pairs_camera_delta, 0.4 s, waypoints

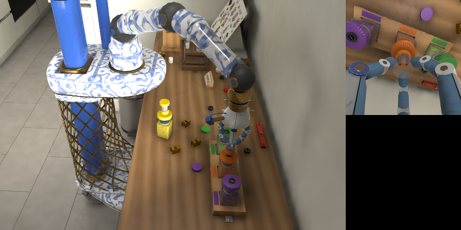R 196 91 1098, 0 78 63, 23 -61 76, 27, tips 0 -23 146, 20 11 146, -16 10 146. Base. Camera 943, 1 -77 -63

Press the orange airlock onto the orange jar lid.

position x=+0 y=+4 z=+3 grip=-15 thumb thumb_x=+0 thumb_y=+10 thumb_z=-4 index index_x=-13 index_y=-8 index_z=-6 middle middle_x=+11 middle_y=-7 middle_z=-6 | base forward=+0 left=+0 turn_left=+0.0
